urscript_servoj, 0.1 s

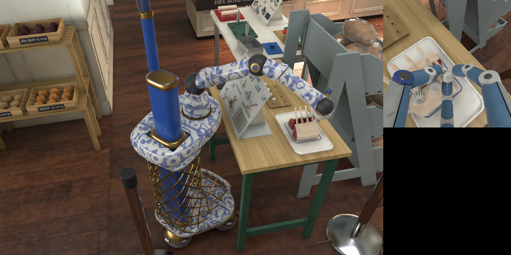R joints 70 56 -16 62 61 80 9, 358 -541 158, 70 19 -69, -16 -89 -42, 19, tips 0 -17 146, 15 9 146, -15 8 146. Torso joints 583. Base. Camera -966 -855 1182, 56 49 -66, 63 -78 -5
servoj([1.2276, 0.9794, -0.2759, 1.0760, 1.0582, 1.3956, 0.1506])
rq_move(221)
set_thumb([0.000, -0.017, 0.146])
set_index([0.015, 0.009, 0.146])
set_middle([-0.015, 0.008, 0.146])
set_torso([0.583])
set_base([0.000, 0.000, 0.0000])

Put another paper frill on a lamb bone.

rq_move(213)
set_thumb([0.000, -0.020, 0.147])
set_index([0.017, 0.009, 0.146])
set_middle([-0.018, 0.009, 0.146])
set_base([0.000, 0.000, 0.0001])
